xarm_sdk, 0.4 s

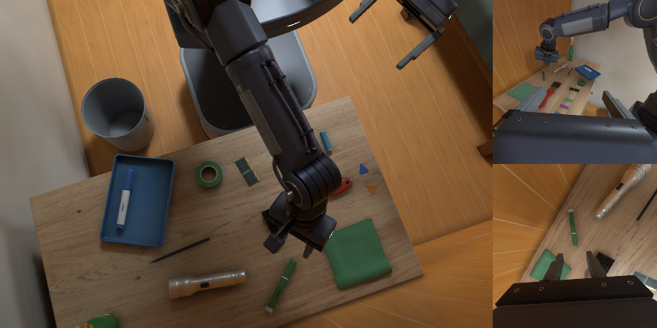R 695 -136 911, 36 -13 -93, -76 -62 -20, 44. L 404 110 1065, 36 -88 -33, -92 -39 3, 110. Camera 701 -241 1740, -22 8 -97, 32 95 0
right.set_servo_cartesian([694.5, -136.4, 910.6, -167.6, -18.7, -55.1])
right.set_gripper_position(339)
left.set_servo_cartesian([403.5, 110.1, 1064.8, 174.8, -70.8, -62.4])
left.set_gripper_position(850)

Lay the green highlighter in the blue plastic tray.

right.set_servo_cartesian([720.2, -131.6, 875.5, -174.4, -23.4, -50.0])
left.set_servo_cartesian([403.6, 110.2, 1064.7, 174.9, -70.8, -62.5])
